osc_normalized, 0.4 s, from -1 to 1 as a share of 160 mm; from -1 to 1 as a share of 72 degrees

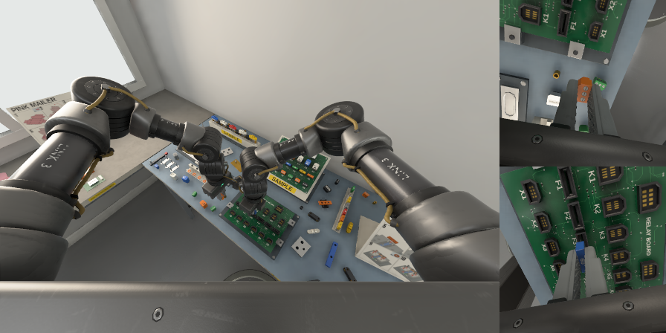R 410 -14 84, 0 0 -100, 80 -60 0, 8. L 460 120 117, 0 0 -100, -80 59 0, 14. Base. Head 0 52. Camera 125 0 740, 62 0 -79, 0 -100 0

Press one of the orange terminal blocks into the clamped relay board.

[0.003, -0.002, -0.148, 0.000, 0.000, 0.000, 0.99, 0.000, 0.000, 0.000, 0.000, 0.000, 0.000, 1.00, 0.000, 0.000, 0.000, 0.000, 0.000]
